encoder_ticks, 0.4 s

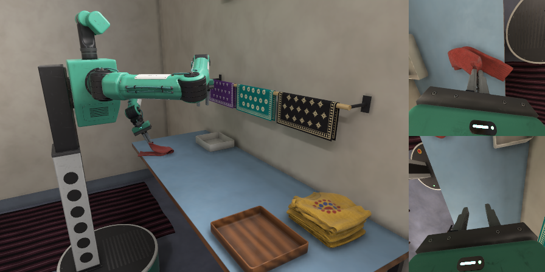R joints 89 49 -77 110 -86 101 -29, 545 -227 364, 1 1 -100, 100 1 1, 40. L joints 70 40 -121 140 22 -78 5, 337 123 88, 37 -13 -92, -86 32 -39, 3. Torso joints 738. Base. Camera -67 -1464 637, 42 85 -31, 89 -45 -3
3063,2603,1169,3299,1065,3194,1719,40,2846,2498,672,3640,2296,1162,2109,3,738,0,0,2048

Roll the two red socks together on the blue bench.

3063,2603,1169,3299,1065,3194,1718,40,2799,2509,636,3618,2198,1188,2104,0,738,0,0,2048
